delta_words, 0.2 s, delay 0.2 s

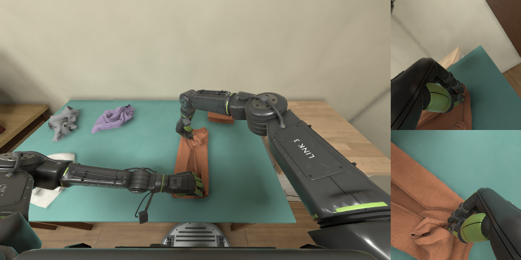R -25 531 431, 47 88 -2, -88 47 3, 0, tips 15 40 124, 21 53 126, 4 52 125, -13 52 122, -29 54 110. L 12 540 155, 57 82 2, -82 57 -3, 0, tips 15 -40 125, 22 -54 126, 4 -53 125, -13 -51 122, -28 -52 109. Base. Head 0 48. Camera 1369, 0 74 67, 100 0 0

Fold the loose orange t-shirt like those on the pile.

R up 2 tipleft 1 open 35t500482500i500519499m500519500r500520499l501520500 L up 2 open 28t500514499i500486499m500485500r500483500l501483500 B500500500 E501500
